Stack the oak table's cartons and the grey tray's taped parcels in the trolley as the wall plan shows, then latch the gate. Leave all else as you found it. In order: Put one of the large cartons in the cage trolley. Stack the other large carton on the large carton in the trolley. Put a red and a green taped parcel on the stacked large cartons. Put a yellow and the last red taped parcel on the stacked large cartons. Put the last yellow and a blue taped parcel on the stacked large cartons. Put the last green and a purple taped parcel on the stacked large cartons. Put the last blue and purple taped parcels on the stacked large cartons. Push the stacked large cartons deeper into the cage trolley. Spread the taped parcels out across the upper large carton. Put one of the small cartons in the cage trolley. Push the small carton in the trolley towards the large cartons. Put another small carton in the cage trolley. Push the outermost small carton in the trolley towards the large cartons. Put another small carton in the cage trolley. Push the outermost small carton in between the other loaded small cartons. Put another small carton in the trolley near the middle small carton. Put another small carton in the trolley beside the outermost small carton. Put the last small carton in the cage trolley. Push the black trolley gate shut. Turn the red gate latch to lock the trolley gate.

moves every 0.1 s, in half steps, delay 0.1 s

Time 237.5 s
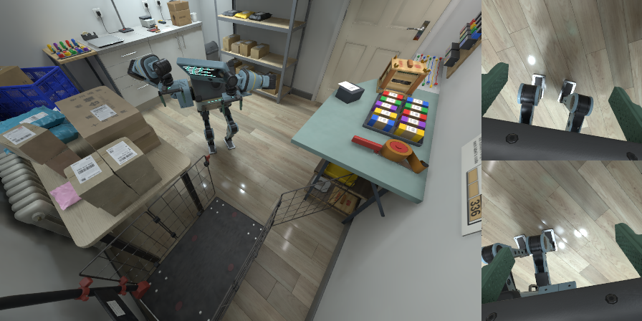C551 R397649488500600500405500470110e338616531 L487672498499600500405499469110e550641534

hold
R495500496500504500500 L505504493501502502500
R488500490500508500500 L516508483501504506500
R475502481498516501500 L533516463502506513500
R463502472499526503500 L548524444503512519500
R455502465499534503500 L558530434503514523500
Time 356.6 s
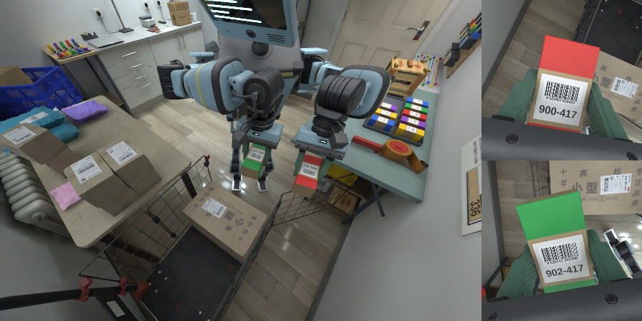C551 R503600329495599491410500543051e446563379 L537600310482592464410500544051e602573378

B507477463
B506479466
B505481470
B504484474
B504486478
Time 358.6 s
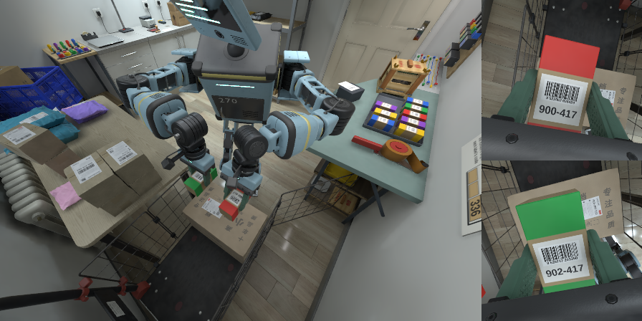C551 R464630330494599492419500558051e411576387 L494629306477592467419500558051e574585360

R504606503500498500500e495552496 L504610503500498500500
R504602503 L503600501
R504604503 L504604503
R503606501 L504606503
R503604501e511552499 L503604501
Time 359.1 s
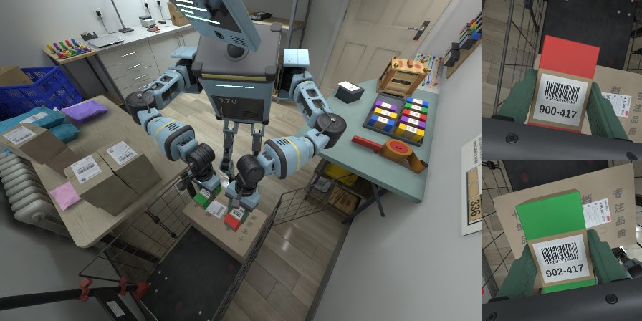C551 R465660331494599492418499558051e411591385 L495659306477592467418500558051e575601360

R501604502e513552500 L501604502
R501604502e518556500 L500604500
R501606502e520558503 L498606501
R500604500e525558505 L498604501
R500604500e529560508 L500604500
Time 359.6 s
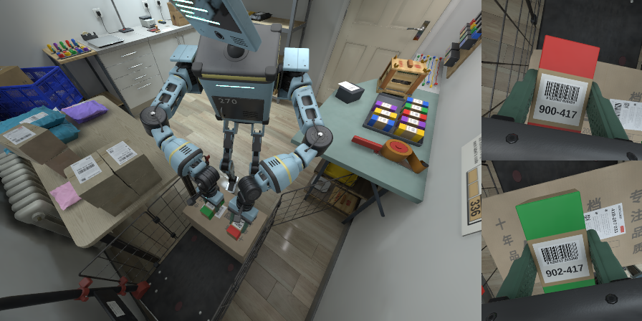C551 R465689331494600492418500558051e416607385 L495689306477592467418500558051e571616363

R501602502e532562510 L500602500
R499600503e536562513 L500600500
R498592501e540556516 L500592500
R500580500e541550515 L499580503501500502500
R500566500e541544515 L498566501
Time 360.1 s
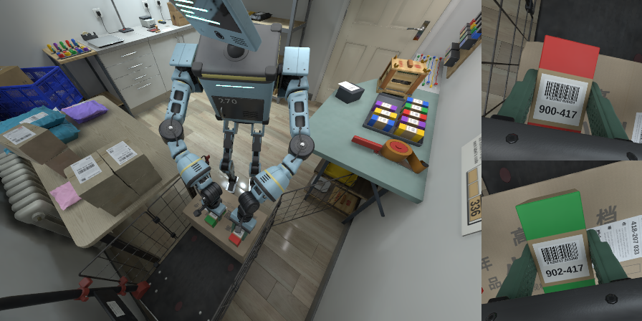C551 R465718330494600492418500558051e428626389 L495718306477592468418500558051e559632369

R501558502498500501500e540538516 L500556500
R500542500 L500542500
R500530500 L500530500
R500518500 L499518498
R500512500500500500510 L500512500500498500510
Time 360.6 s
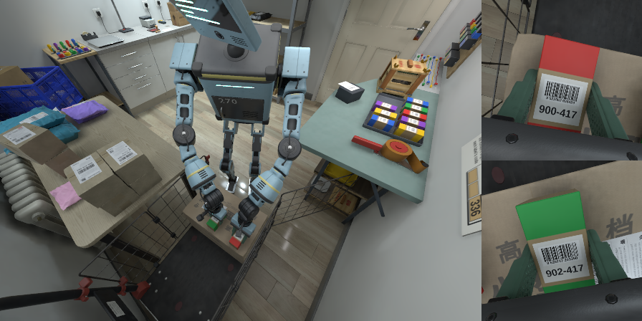C551 R465729331494599492418500558051e436633392 L495729306477592468418500558051e552638373

L500504500
hold
R500500500
hold
hold
L500500500
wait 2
R500490500 L500490500
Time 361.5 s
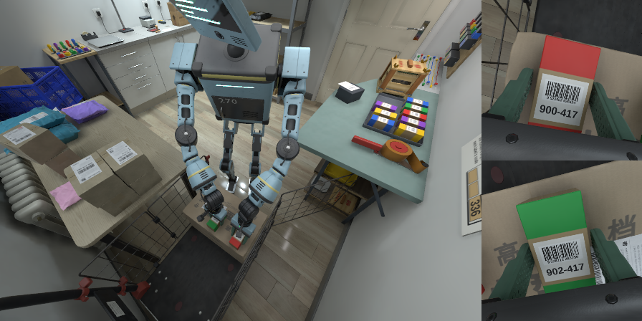C551 R465730330494599492418500557061e438635393 L495730306477592467418500557061e550638374

R500474500 L500474500499502498500
R500452500 L500452500
R500432500499500498500 L499434503
R498416501e443440480 L500414500
R498404501e449434479 L501402502
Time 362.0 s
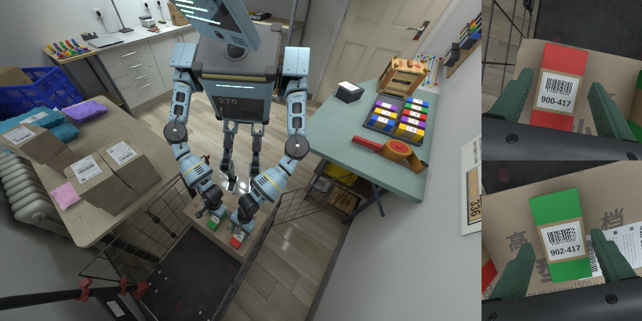C551 R465718331494599491418501558061e428628390 L495718306477592467418500558061e558633370

R500396500e454434485 L501396502
R500394500e461436489 L501396502500500500500
R501390497e466434490 L499390498
R500394500e472440494 L500394500
R497394495500498500500e476440497 L498394501
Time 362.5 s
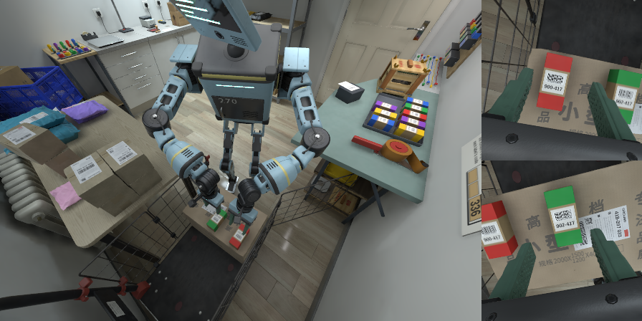C551 R465689331494599491418501557061e416610386 L495688307477591467418501558061e570618363

R491396487500496500500e479442499 L496396500500496500500
R482400478501492502500e486448498 L495402498500492500500
R475402468501490502500e489450501 L491402496500490500500
R469404462498486501500e490450503 L491406496500486500500
R465406457498484501500 L487404497500484500500
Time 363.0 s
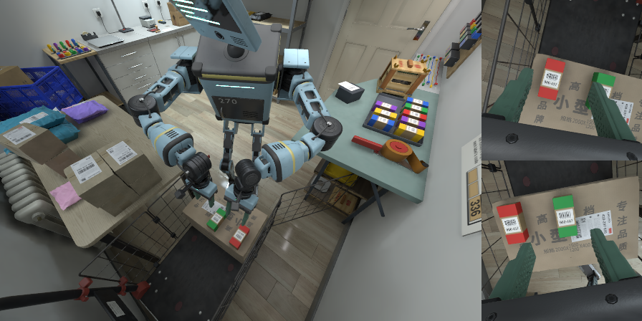C551 R460661326494599490414500552061e411594385 L494660306479591465415501552061e574604361

R464408456498482501500 L487408497500482500500
R466408455496480502500 L488408495500480500503
R467410458496480502500 L490410494500480500500
R472420463498482501500 L490418498500482500500
R478440471498486501500 L492438497500484500500
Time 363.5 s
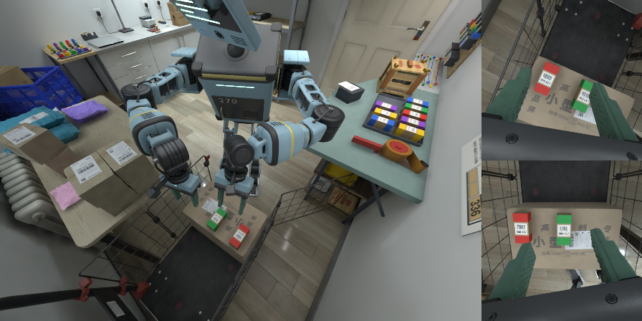C551 R450633313496599487406501534061e412582386 L490633306486591461406500535064e568589359

R486462482498490501500 L495462498500490500500
R493480490 L499482498
hold
hold
hold
hold
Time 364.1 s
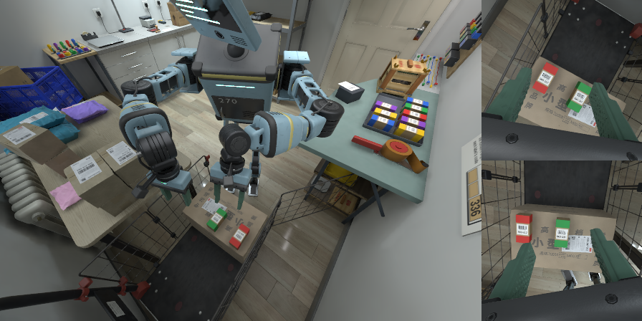C551 R448628311496599486405501530061e413580386 L490627305487591461405500530064e566586359

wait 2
R498502501
Re500492500
L497500499
hold
L500500500
B500501502
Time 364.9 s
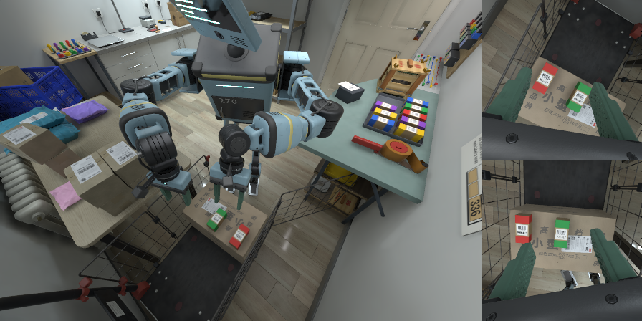C551 R448628311496599486405500530061e413579386 L490627305487591461405500531064e565586359

B499504506
B499507510
B498510515
B498513519
B497516524
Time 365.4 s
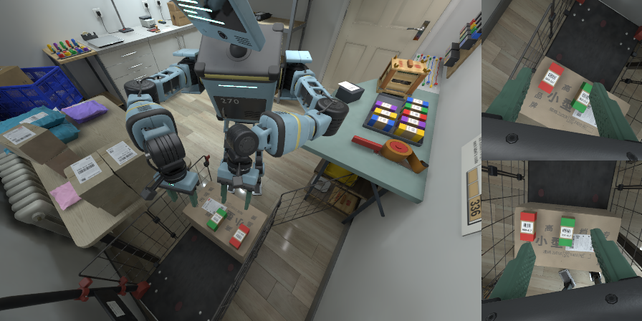C551 R455628309497599486404501527061e418579383 L497627305489591460404500528064e572586361

B496518527
B496521531
B496523534
B495525538
B494528541
